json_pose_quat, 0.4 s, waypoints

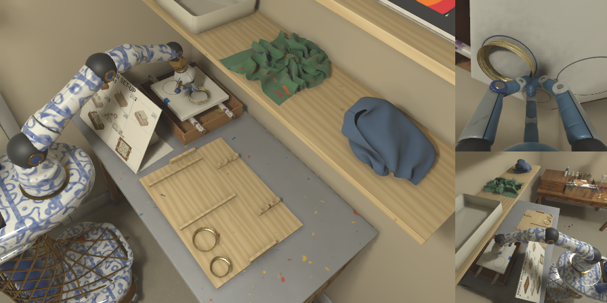R 757 108 120, 37 3 -93, -8 100 -1, 0, tips 0 -9 146, 6 4 146, -6 4 146. Base. Camera 52 -883 1185, 44 45 -78, 77 -63 8
{"arm": {"position": [0.757, 0.108, 0.120], "rotation": [0.188, -0.041, 0.981, 0.005], "gripper": 0.000, "thumb": [0.000, -0.009, 0.146], "index": [0.006, 0.004, 0.146], "middle": [-0.006, 0.004, 0.146]}, "base": [0.000, 0.000, 0.000]}

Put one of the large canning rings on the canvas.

{"arm": {"position": [0.757, 0.108, 0.116], "gripper": 0.003, "thumb": [0.000, -0.011, 0.146], "index": [0.007, 0.006, 0.146], "middle": [-0.007, 0.005, 0.146]}}
